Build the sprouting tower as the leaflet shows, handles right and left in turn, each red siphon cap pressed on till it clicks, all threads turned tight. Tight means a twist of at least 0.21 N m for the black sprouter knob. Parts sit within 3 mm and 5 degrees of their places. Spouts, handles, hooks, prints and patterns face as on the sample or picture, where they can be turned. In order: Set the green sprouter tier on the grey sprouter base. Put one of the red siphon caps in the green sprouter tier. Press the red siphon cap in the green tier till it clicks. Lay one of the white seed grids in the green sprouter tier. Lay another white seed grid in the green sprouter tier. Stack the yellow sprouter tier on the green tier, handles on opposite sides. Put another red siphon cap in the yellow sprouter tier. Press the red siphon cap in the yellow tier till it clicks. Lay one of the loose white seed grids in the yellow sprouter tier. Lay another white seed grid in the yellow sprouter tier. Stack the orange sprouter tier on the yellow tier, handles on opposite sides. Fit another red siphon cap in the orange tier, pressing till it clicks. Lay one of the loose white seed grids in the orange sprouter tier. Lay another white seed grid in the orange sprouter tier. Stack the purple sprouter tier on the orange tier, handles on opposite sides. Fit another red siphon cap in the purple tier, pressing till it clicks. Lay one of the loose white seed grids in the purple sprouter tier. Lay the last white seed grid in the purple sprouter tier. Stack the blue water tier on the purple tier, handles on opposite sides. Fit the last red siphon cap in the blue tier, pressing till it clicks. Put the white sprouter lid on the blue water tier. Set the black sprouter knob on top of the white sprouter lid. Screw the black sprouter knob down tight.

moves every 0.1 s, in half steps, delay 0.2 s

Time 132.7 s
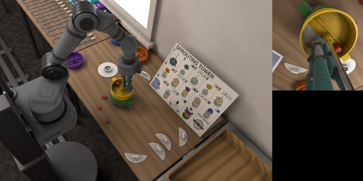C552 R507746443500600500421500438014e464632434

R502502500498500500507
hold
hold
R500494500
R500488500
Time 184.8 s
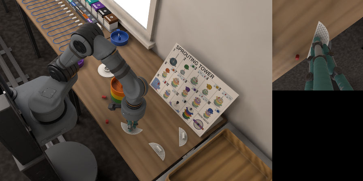C552 R512737380500600500562499422014e469631405

R470466598500528500500
R470472600502530500500
R468480600502530500500
R470486600502530500500
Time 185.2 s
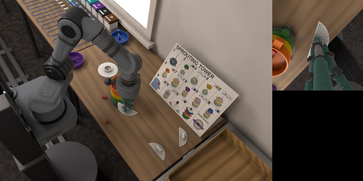C552 R506729401500600499545499411014e456626417

R470496600502530502500e462502534
R472502594502528502500
R478508574502522500500
R486508550502514498500
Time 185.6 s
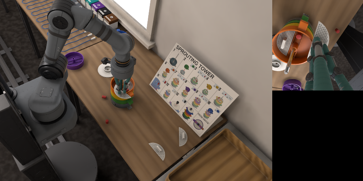C552 R499725423500600499524499403014e447624425

R494504524502508500500
R498500508
hold
hold
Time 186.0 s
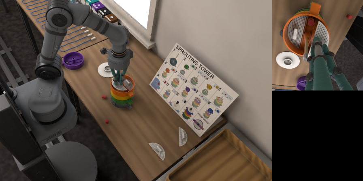C552 R496727434500600500513500401014e444625428

R500512498
R500522498500498498500
R500530498
R498532498
